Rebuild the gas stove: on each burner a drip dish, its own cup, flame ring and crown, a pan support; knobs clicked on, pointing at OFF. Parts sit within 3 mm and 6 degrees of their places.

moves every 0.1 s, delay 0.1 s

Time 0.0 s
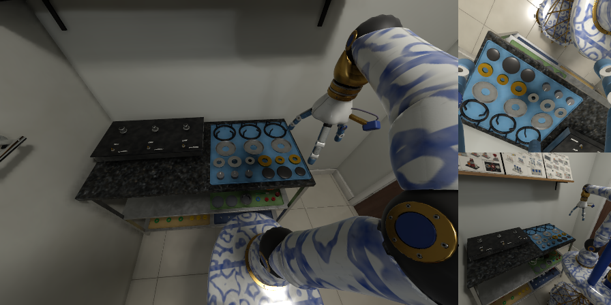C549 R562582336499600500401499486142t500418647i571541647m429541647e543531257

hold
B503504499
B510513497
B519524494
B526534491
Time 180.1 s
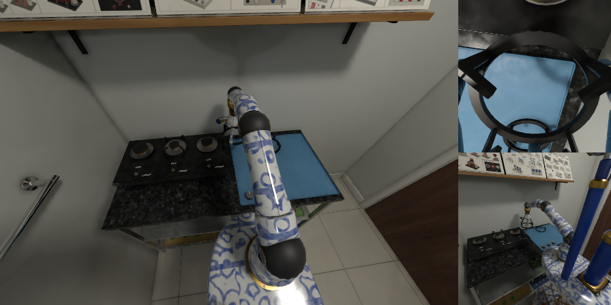C549 R498654418500600500527499596142t500418646i570540647m428541646e513574339

R439493488500502501500
R440495488500502501500
R442498489500502500500
R450506491500502500500
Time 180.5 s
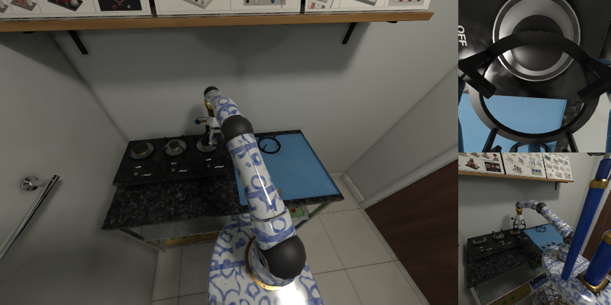C549 R472653413501600500530500595142t500418646i570540647m428541646e501578337

R462512493
R479515496
R493514499
R500508500
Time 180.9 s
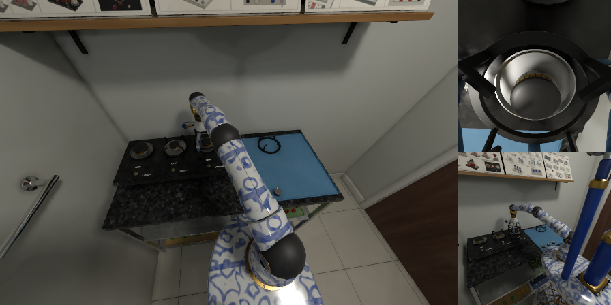C549 R462659411501600500531500595142t500418646i570540647m428541646e495584337

Rt500510503i489494503
hold
hold
R504502501
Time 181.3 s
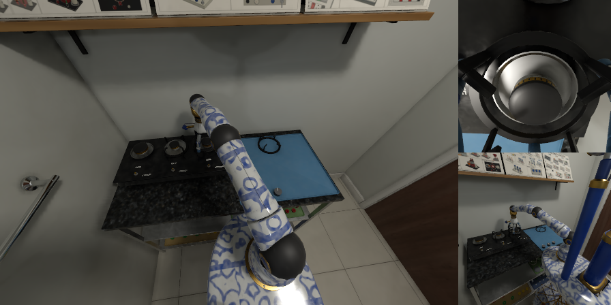C549 R462660411500600500531500595142t500418646i570540646m428541646e495584337

R507505502
R506507502
R503507501
R501506500
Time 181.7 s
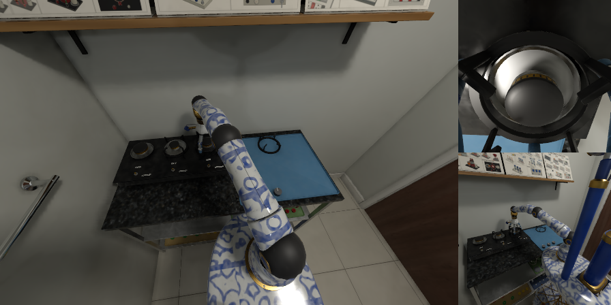C549 R464663412500600500531500595142t500418646i570540646m428541646e496585338

R501505499
R501505499
R500504500
hold
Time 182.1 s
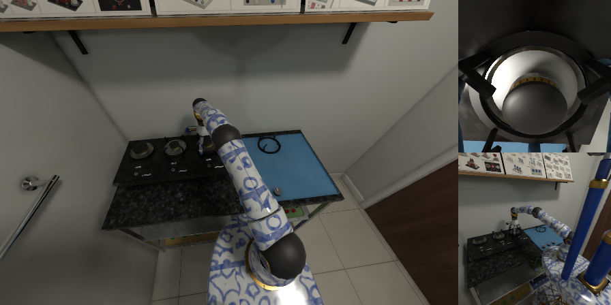C549 R464666412500600500531500595142t500418646i570540646m428541646e496586338

hold
hold
hold
R500501499
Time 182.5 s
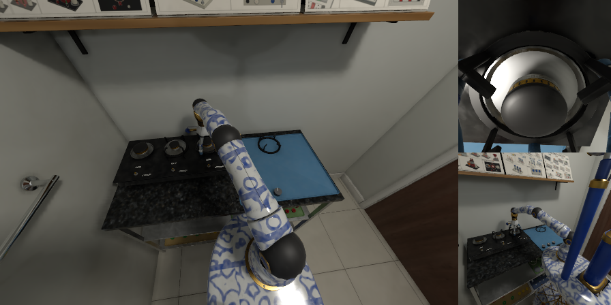C549 R464666412500600500531500595142t500418646i570540646m428541646e496586338

R500505499t500508503i492495503m509494504
R500504499t500503501i497498501m503498501
R501502500t500499500i501500500m499500500
Rt500499500i501501500m499501500
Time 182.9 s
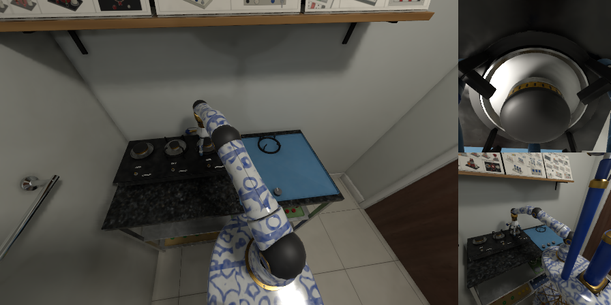C549 R464668411500600500531500595142t500418646i571540646m428541646e496586339

Rt500498499i502501500m498501499
R500500500t500498499i502501500m498501499
R500499500t500494497i505503497m496502497
R500491499t500493496i506504496m494504496
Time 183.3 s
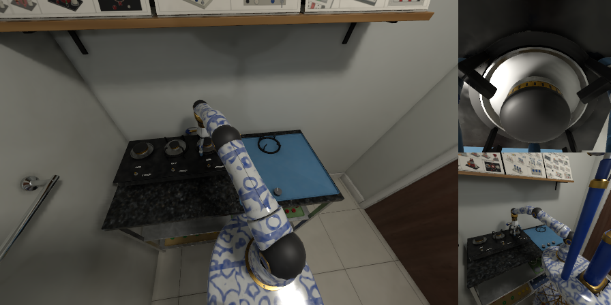C549 R464668411500600500531500595142t500414645i574542645m425543644e496586339

R500480499m496503497
R502466500
R507457501t500502501i499499500m502499501
R528465503500498500500i498499501
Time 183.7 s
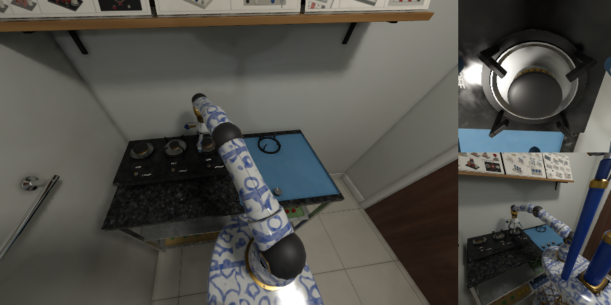C549 R465654412500600500531500595142t500409642i578545642m422545642e498581337

R549478507500495500500
R560490509499492500500
R560498508499490500500
R553501507500492500500
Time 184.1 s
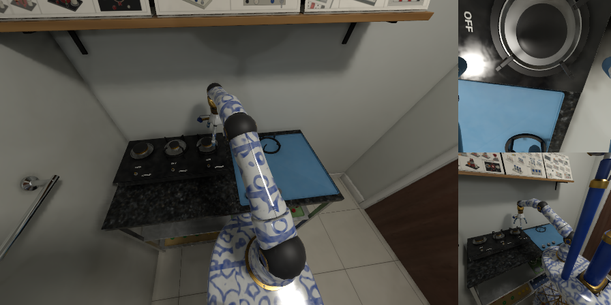C549 R488649415499600500520500598142t500412643i576544643m423544643e510572337

R544501506500494499500
R531501505
R520501503
R510500501500500500500
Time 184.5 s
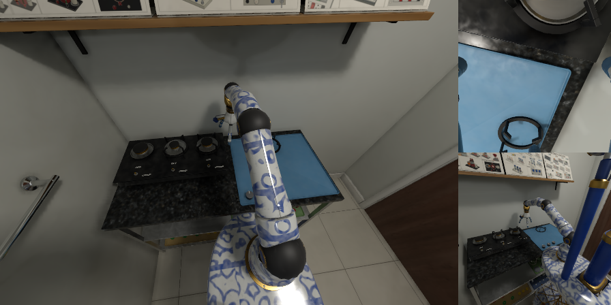C549 R503649418500600500515500599142t500412643i576544643m423544643e517570338

hold
hold
hold
R500500500
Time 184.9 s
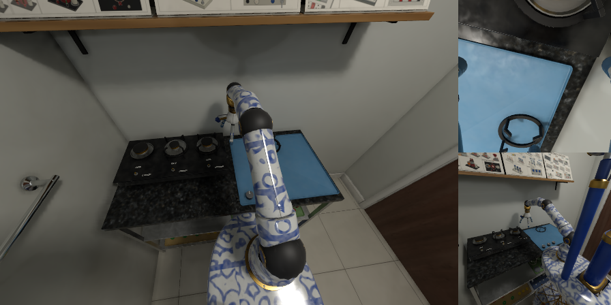C549 R504649418500600501515500599142t500412643i576544643m423544643e517570338

B504498499
B508495499
B507495499
hold
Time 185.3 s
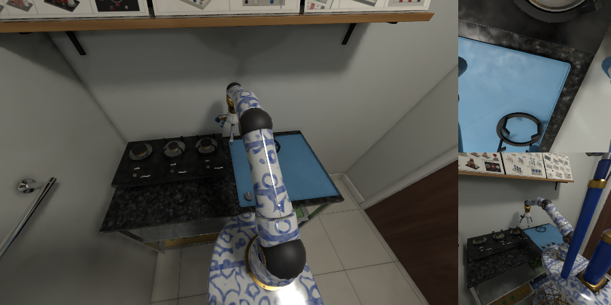C550 R504650417500600500515500599142t500412643i576544643m423544643e517570337

hold
hold
hold
hold
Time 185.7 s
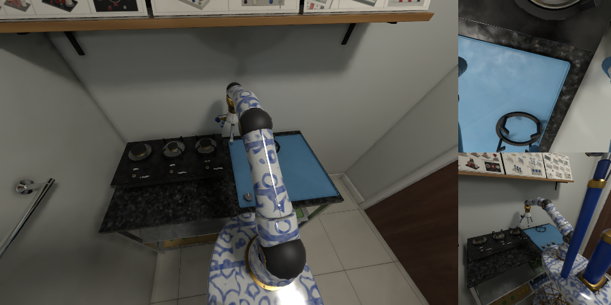C549 R504650418500600501515500599142t500412643i576544643m423544643e517570338

hold
R509502501500499500500
R520505503500497500500
R534509505500495500500
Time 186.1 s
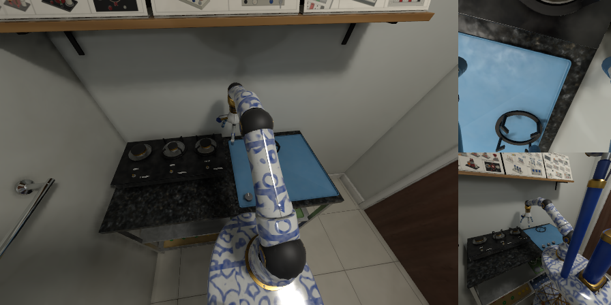C549 R508650418500600501513499599142t500412643i576544643m423544643e519570339

R545512507500493500500
R551513508500493500500
R553514508499493499500
R552514508500493499500
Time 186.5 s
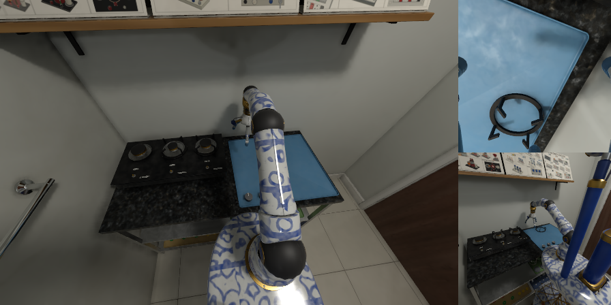C549 R529656422500600500502500600142t500412643i576544643m423544643e529574342

R552515509500493500500
R552516508500493500500
R551518508500493499500
R546520507500495499500
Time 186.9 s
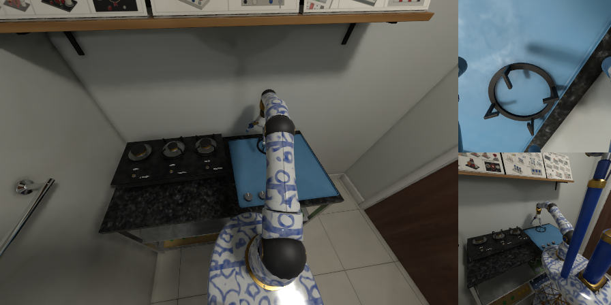C549 R551663426500600500491500600142t500412643i576544643m423544643e541584346

R538522507500496500500
R524521504
R510517502
R502509501
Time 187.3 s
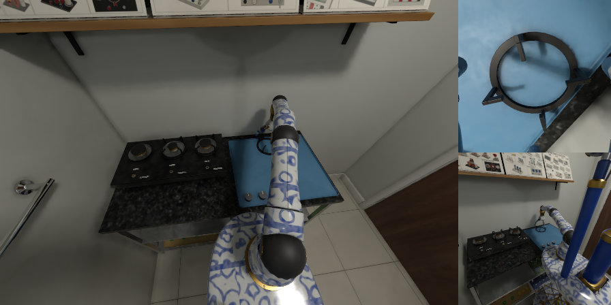C549 R562672427499600499488501599142t500412643i576544643m423544643e547595349

hold
R500500500
hold
R500501500
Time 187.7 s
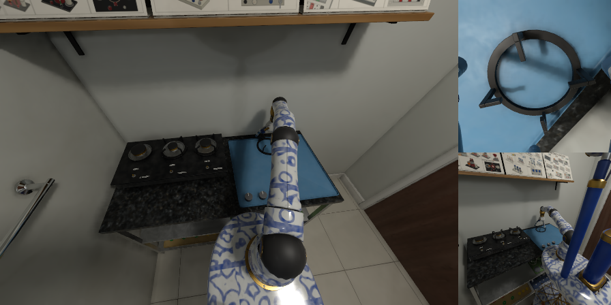C549 R562673428500600500488500599142t500412643i576544643m423544643e547595349

R500508500
R501516499
R501519499
R500517500
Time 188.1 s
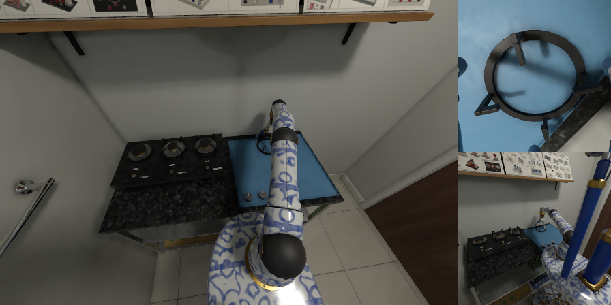C549 R563679427500600500488500599142t500412643i576544643m423544643e547598349

R500515500
R500514500
R500512500
R500510500
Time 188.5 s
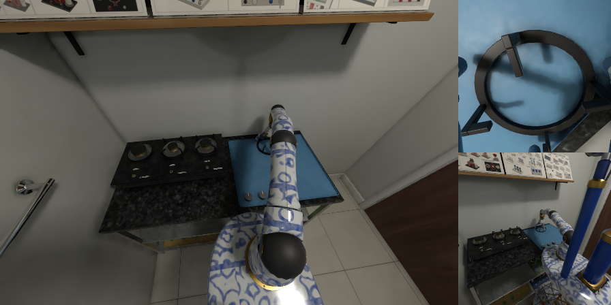C549 R563685427500600500488500599142t500412643i576544643m423544643e547601350

R500508500
R500506500t500502501i498499501m502499501
R500504500t500507504i493496504m507496504
R500502500t500504502i498499501m501499501
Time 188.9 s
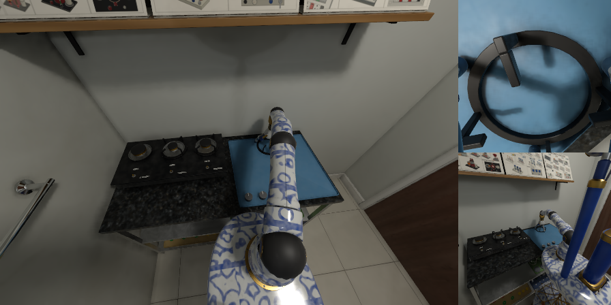C549 R563687427500600500488500599142t500413644i576544643m425543644e547603350

Rt500505502i492495504m507496503
Rt500510503i486492506m513493505
Rt500512504i483490507m516491506
R500503500t500512504i483490506m515491505
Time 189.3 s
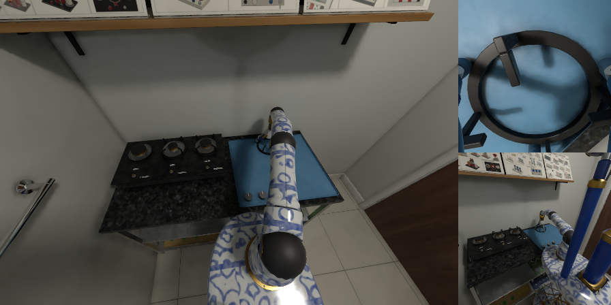C549 R563687428500600500488500599142t500417646i572542646m430541646e548603350

Rt500513505i482490507m516490506
Ri482490506
R500503500m515491505
R500502500
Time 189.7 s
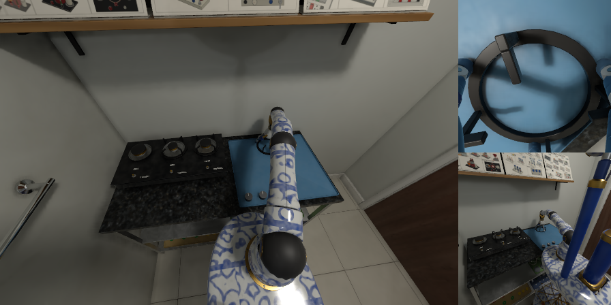C549 R563687428499600500488500599142t500417646i571541646m430540647e548603350

hold
hold
hold
R500501500
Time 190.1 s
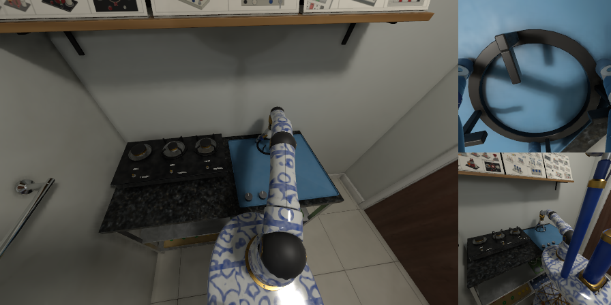C549 R563687428500600500488500599142t500417646i571541646m430540647e548603350

hold
R500499500
R499491499
R497482499
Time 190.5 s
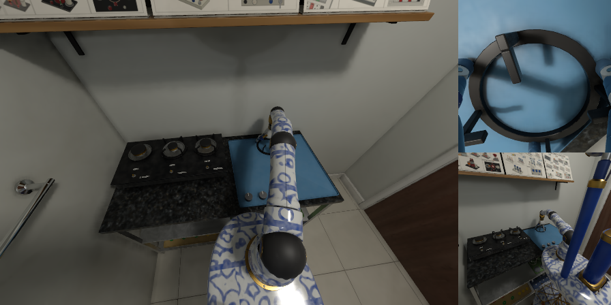C549 R562686427500600500488500599142t500418647i571541646m430540647e547601350

R487470497
R475463495
R466462493
R461466492
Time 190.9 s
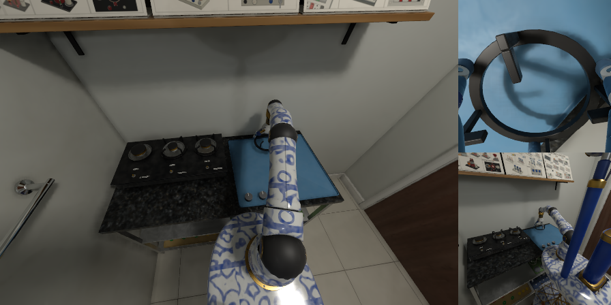C549 R553672425500600500488500599142t500418647i571541646m430540647e542587347

R457469491500499500500i484490506m515491505
R456471491
R456472491
R456473491
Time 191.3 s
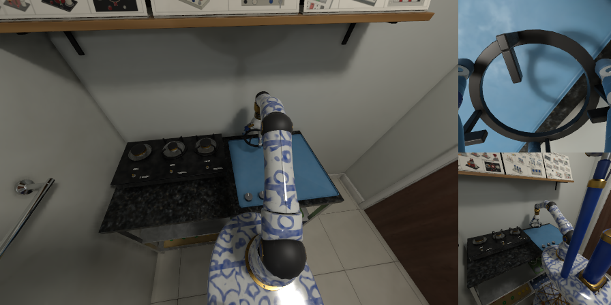C549 R534659422500600501487499599142t500418647i571541647m430540647e532575342

R459476492
R465479493
R474483495
R483488496i485490505
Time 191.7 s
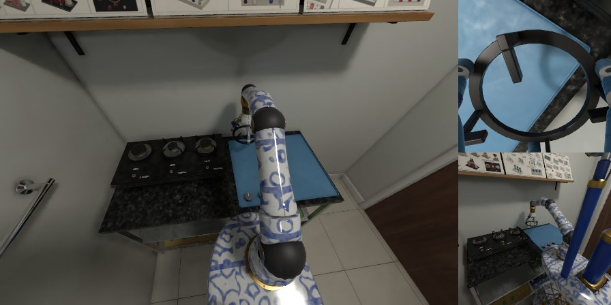C549 R519651419500600500487500599142t500418647i571541647m430540647e525569339

R492494498
hold
R500499500
hold
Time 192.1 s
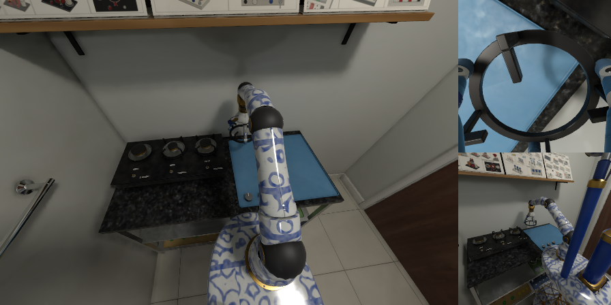C549 R517649418500600500487500599142t500418647i571541647m430540647e524569338

hold
hold
B500502500
B500507500
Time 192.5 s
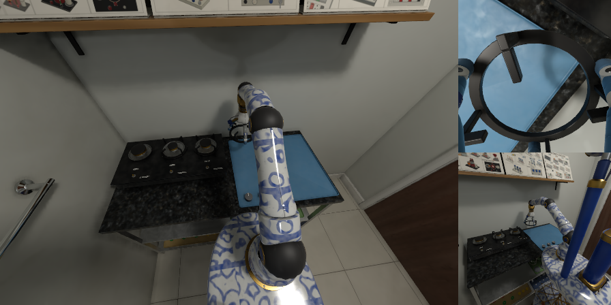C549 R517649418500600500487500599142t500418647i571541647m430540647e524569338

B500514500
B500522500
B500529500
B500535501
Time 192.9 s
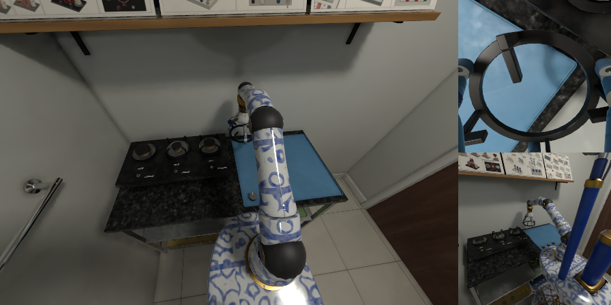C549 R517649418500600500487500599142t500418647i571541647m430540647e524569338

B500541501
Rt499513504i486490505m515490505 B501546500
B501550500
B500552501
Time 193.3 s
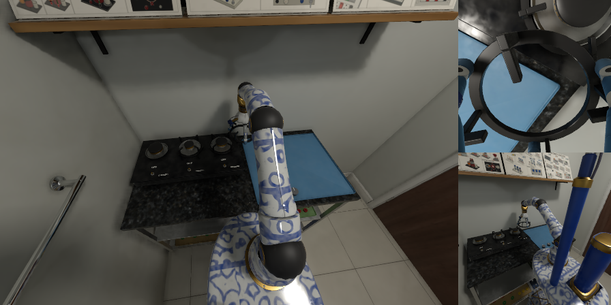C549 R517650418500600500487500599142t500417647i571541647m430540647e524569338

B500554501
B500555500
B500554500
B500552501
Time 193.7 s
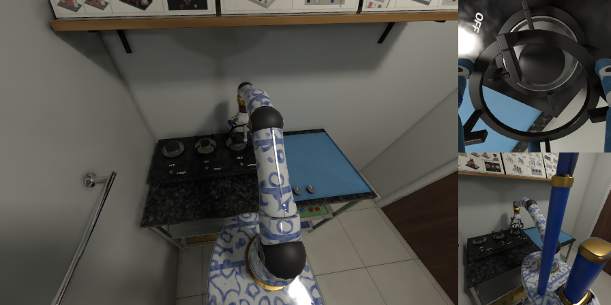C549 R517649418500600500487500599142t500417647i571541647m430540647e524569338

B501550501
B501546501
B500541500
B500535500
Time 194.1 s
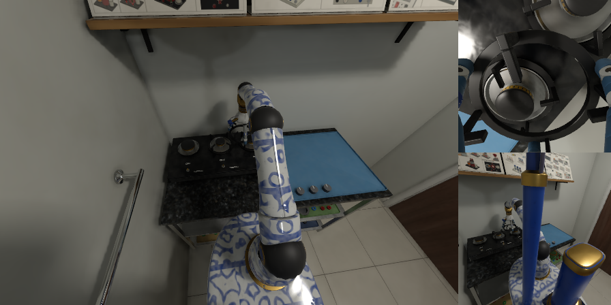C549 R517650418500600500487500599142t500417647i571541647m430540647e525569338

B500529500
B500521500
B500514500
Rt499514504i487490505 B500507501
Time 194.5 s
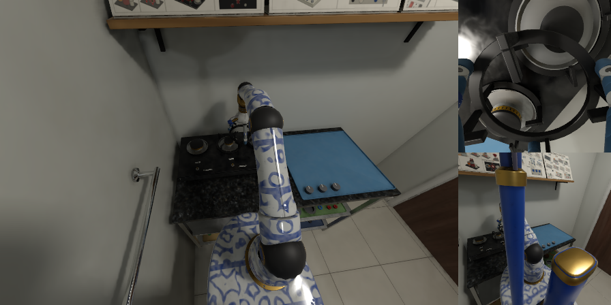C549 R517649418500600500487500599142t500417647i571541647m430540647e524569339

R501499500
hold
hold
hold
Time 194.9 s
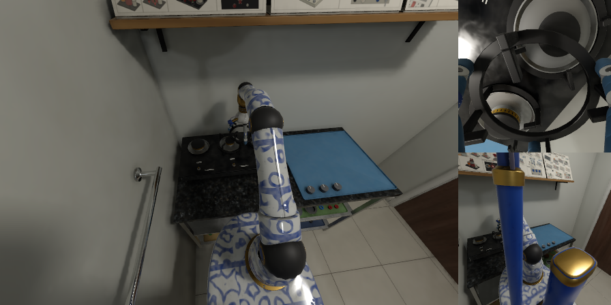C549 R517650418500600500487500599142t500418647i572541647m430540647e524569338

R491499498
R480499496
R464498493
R451498491
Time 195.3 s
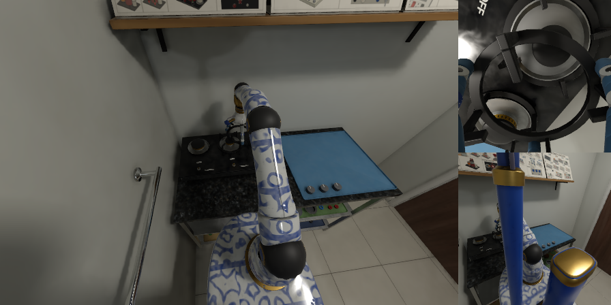C549 R508650417500600500487500599142t500418647i572541647m431540647e520568337

R442499489
R438499489
R436499489
R435500488
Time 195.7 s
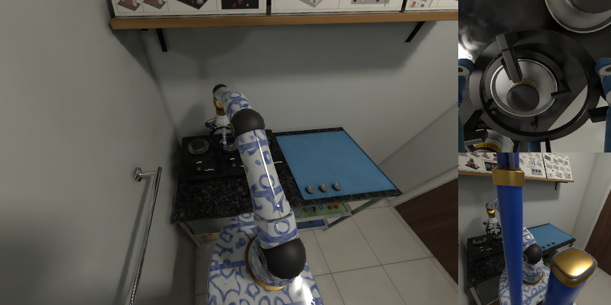C549 R482650412501600500487500599142t500418647i572541647m431540647e508571336

R437503488500499501500
R439506489
R448511491
R460516493
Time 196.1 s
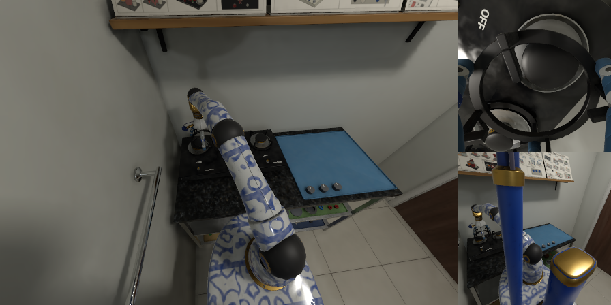C549 R456653407500600499486501599142t500418647i572541647m431540647e495581336

R477517496
R491515498
R499508500
R500502500
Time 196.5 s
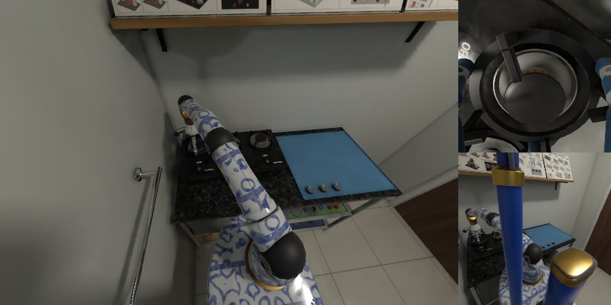C549 R450659405500600499486501599142t500418647i572541647m431540647e491587336

R501499500501500500500
hold
Rt499514504i486491505m514489505
hold
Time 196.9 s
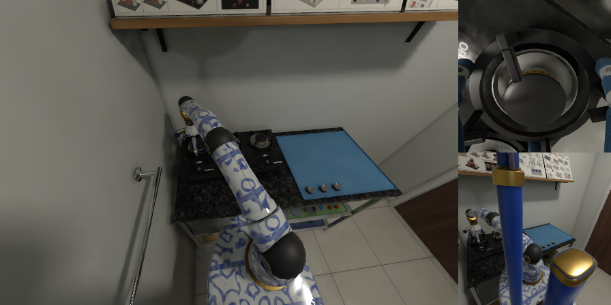C549 R450660405500600500486500599142t500418647i572541647m431540647e491586336

R503502502
R506505503
R505507503
R503507502
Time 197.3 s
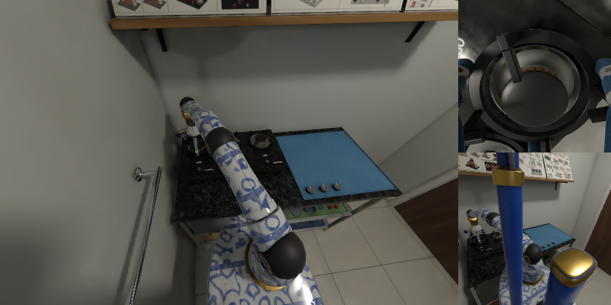C549 R451662407500600500486500599142t500418647i571541647m430540647e492587336

R502506500
R501505500
R501504500
R500504500
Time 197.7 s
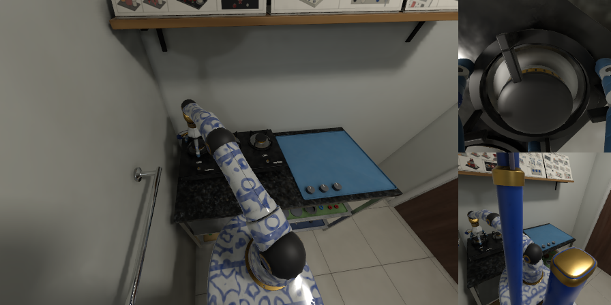C549 R452665407500600500486500599142t500418647i571541647m430540647e492588337

hold
hold
hold
hold
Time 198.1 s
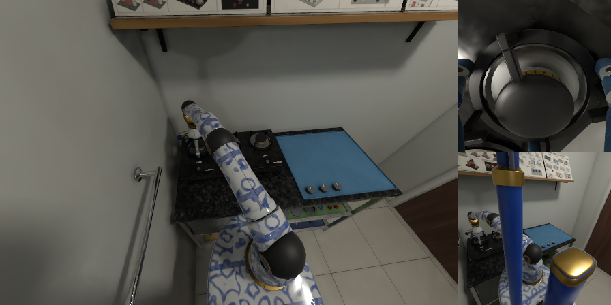C549 R452666407500600500486500599142t500418647i571541647m430540647e492588337

hold
R500499499
hold
hold
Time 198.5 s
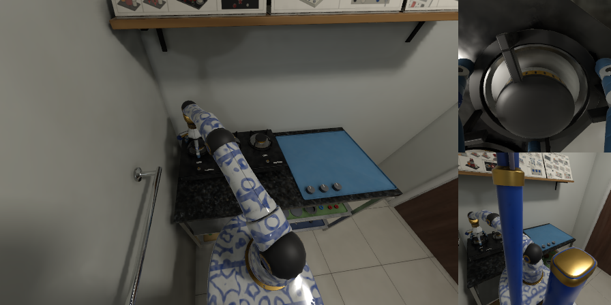C549 R452666407500600500486500599142t500418647i571541647m430540647e492588337

hold
R500501500
R501504500t499511503i490493503m510492503
R501504500t500504501i497498501m503497501
